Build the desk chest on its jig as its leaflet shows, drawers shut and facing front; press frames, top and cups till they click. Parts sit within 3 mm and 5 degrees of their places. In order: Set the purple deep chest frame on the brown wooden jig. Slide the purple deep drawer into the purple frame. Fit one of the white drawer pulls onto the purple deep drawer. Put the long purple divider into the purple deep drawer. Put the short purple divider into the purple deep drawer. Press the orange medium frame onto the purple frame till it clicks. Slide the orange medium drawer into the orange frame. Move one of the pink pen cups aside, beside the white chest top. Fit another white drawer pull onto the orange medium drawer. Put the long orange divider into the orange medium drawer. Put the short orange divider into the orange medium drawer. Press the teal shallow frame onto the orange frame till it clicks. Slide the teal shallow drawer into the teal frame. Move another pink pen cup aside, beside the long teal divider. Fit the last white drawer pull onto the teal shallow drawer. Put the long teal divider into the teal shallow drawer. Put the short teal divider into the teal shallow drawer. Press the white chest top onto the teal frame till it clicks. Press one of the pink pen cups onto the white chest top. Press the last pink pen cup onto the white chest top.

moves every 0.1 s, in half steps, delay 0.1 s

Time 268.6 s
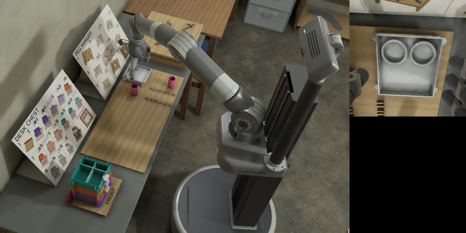C551 R484889646500600500528500596116t500429677i530569679m500569679r470569679e532781568

R503514499
R500516500
R500518500m500502500r500502500
R500526500500502500500i500501500
R500534500
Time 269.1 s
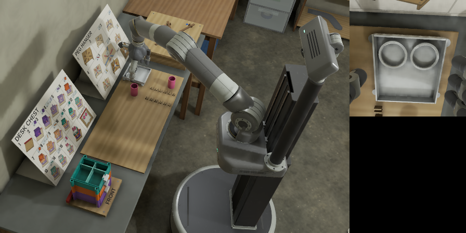C551 R484894645500600500528500596124t500426676i530572678m500573678r470573678e531783569

R500530500
R500522500
hold
hold
hold
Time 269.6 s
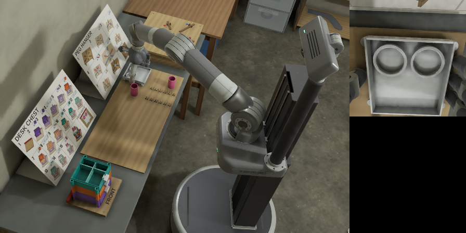C551 R484899646500600500529500596124t500426676i530573678m500573678r470573678e530786570

R500500500
Rt500504500i500495500m500496500r500496500
Rt500505500m500495500r500495500
Ri500494500m500495500
Ri500494500m500495500r500495500
Rt500502500i500494500m500495500r500495500
Rt500502500i500494500m500495500r500495500
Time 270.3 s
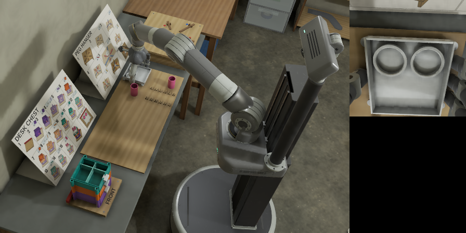C551 R484899646500600500529500596113t500430676i530565678m500566678r470566678e530786570

Rt500498500i500499500m500495500r500495500
Rm500495500r500499500
Rt500508501i500495501m500497501r500497501
Rt500526501i500487501m500491501r500490501
Rt500541498i500480500m500483500r500481500
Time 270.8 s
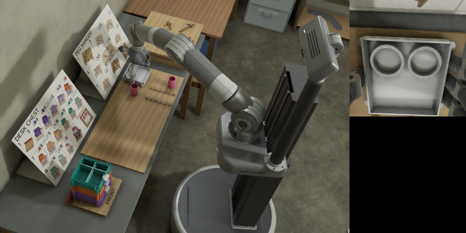C551 R484899646500600500529500596110t500430676i530562678m500563678r470563678e530786570

Rt500543496i500478499m500479499r500478499
Rt500543495i500475499m500477499r500476499
hold
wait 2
R500486500
R501470498
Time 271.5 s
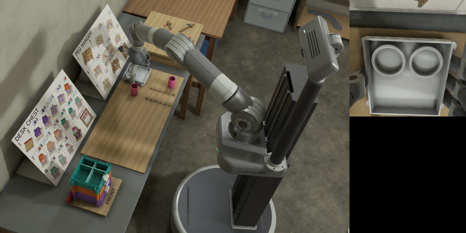C551 R484899646500600500529500596106t500433676i530562678m500562678r470563678e530785570

R498452489
R496438477
R491432456
R488436433e506450440
R483446416
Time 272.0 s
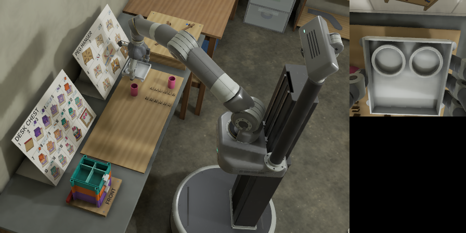C551 R483884638499600500529500596106t500433676i530562678m500562678r470563678e532774560

R481456407
R480466402
R481474400
R479478400
R479480400
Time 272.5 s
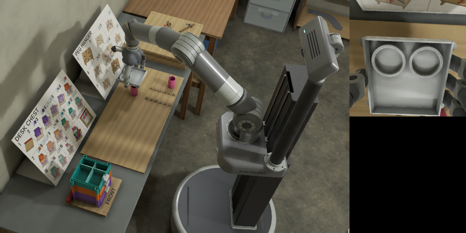C551 R477873612500600501529500596106t500433676i530562678m500562678r470563678e536762541

R481480400
R481480400
R479480400
R479480400
R479480400
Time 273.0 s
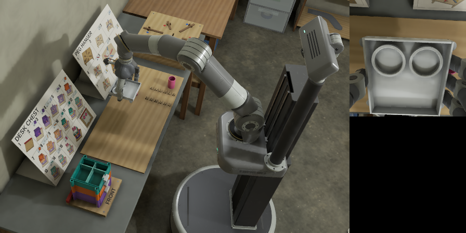C551 R472868584500600501529500596106t500433676i530562678m500562678r470563678e542755526

R481482400
R481480400
R479480400
R479480400
R481482400
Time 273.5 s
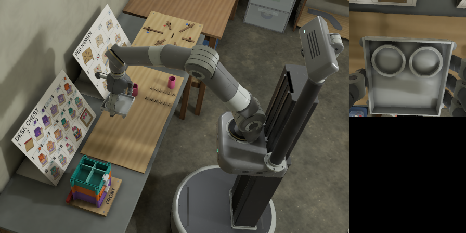C551 R466862556500600500529500596106t500433676i530562678m500562678r470563678e547752513

R481480400
R479480400
R479480400
R481482400
R481482400
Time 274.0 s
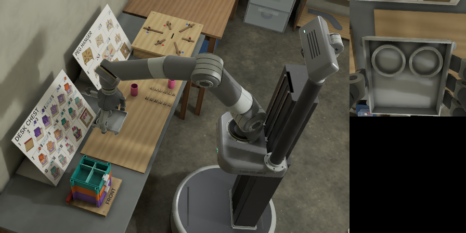C551 R460857527500600500529500596106t500433676i530562678m500562678r470563678e550752503

R479480400e501512460
R479480400
R481480400
R480482402
R480482402
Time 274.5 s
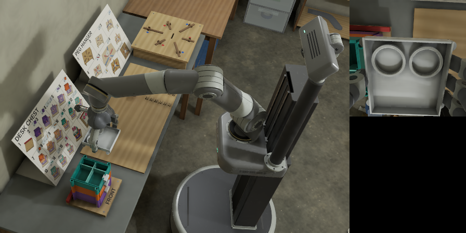C551 R455851499500600501529499596106t500433676i530562678m500562678r470563678e550756493

R479484400
R481486400
R482496414
R486506430
R491520458
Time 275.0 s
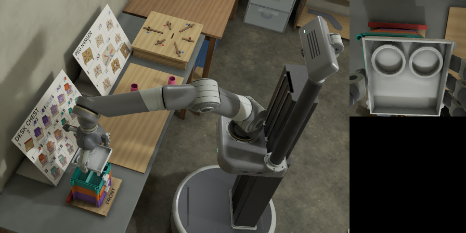C551 R450849473500600501529499596106t500433676i530562678m500562678r470563678e546764484

R496530483
R499534497
R500532500
R502520501
hold
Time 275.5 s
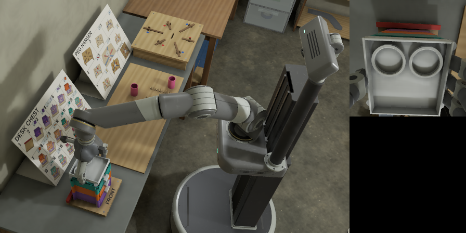C551 R449857469500600500529500596106t500433676i530562678m500562678r470563678e544766482

hold
R500498500
R500500500
R501508498
R503514499499500502500
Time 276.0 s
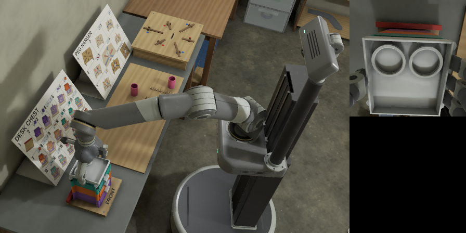C551 R449858469500600500529500596106t500433676i530562678m500562678r470563678e544767482

R503516499
R500514500
R500514500
R500516500
R500516500
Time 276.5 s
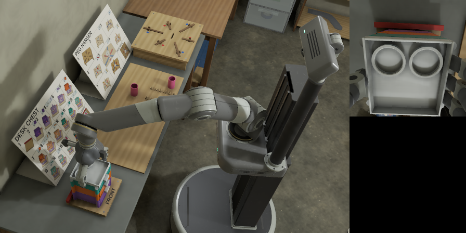C551 R449862469499600500529500596106t500433676i530562678m500562678r470563678e544767481

R500520500
R498526499
R498528499
R499524497
R501518498
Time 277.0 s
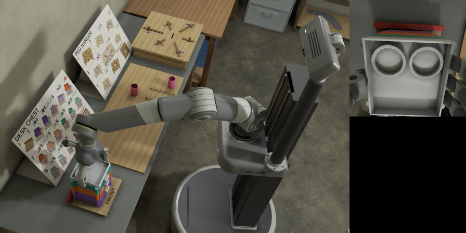C551 R449862469499600500529500596106t500433676i530562678m500563678r470563678e544767481

R500510500
R500502500
R500500500
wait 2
Rt500522500i500488500m500488500r500488500
R498500499t500500499i500500501m500500501r500500501
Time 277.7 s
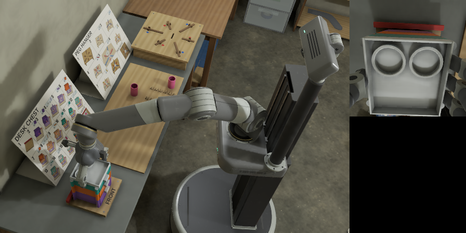C551 R449862469499600500529500596107t500433676i530562678m500563678r470563678e544767481

R499498497t500499500i500501500m500501500r500501500
Rt500498500i500502500m500502500r500502500
Rt500497501i500503500m500503500r500503500
R500500500t500492500i500507500m500507500r500507500
Rt500493500i500509500m500509500r500509500
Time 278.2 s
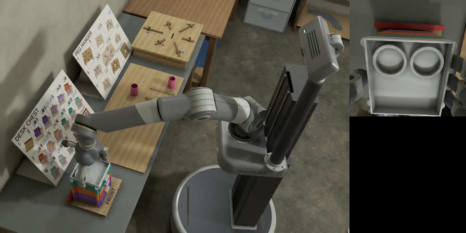C551 R449862469499600500529500596117t500428676i530568678m500568678r470568678e544767481

Rt500497500i500505500m500505500r500505500
Rm500501500r500501500
Ri500499500
Rr500499500
R500498500
R500496500
R500492500t500501500
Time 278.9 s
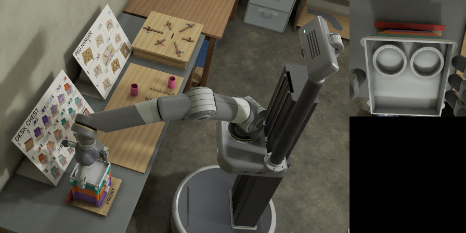C551 R449861469499600500529500596125t500425676i530572678m500573678r470573678e544767481

R500480500
R502460501
R502452501
R500458500
R499474502
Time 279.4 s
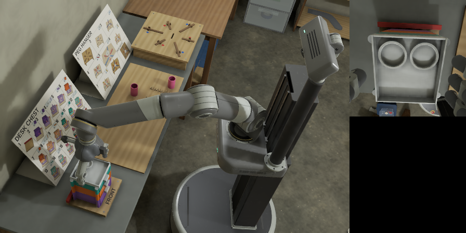C551 R449853469499600500529501596124t500426676i530572678m500573678r470573678e546764483

R499488502
hold
hold
hold
Rt500499501i500501500m500501500r500503500
Rt500494502i500505501m500505501r500516498
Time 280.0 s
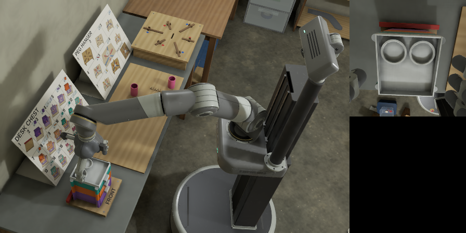C551 R449850469499600500529500596124t500425676i530572678m500573678r470573678e546764483

Rt500488502i500512501m500511501r500534490
Rt500488501i500514500m500514500r500539485
R500500500t500489499i500512499m500512499r500533483
Rt500492498r500520487
Rt500495499
